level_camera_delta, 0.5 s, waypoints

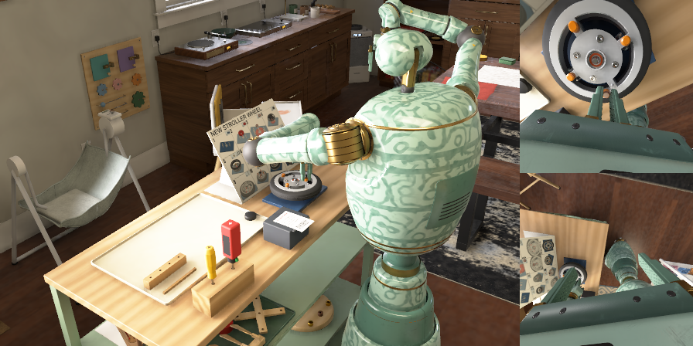R 454 601 1911, 0 100 0, 97 0 -24, 110. L 142 945 1717, -1 100 -1, 99 1 15, 13. Base. Camera 1050, -1 47 88, 100 3 0

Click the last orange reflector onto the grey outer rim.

R499500499500500499500 L509500507501500500487 B500500500
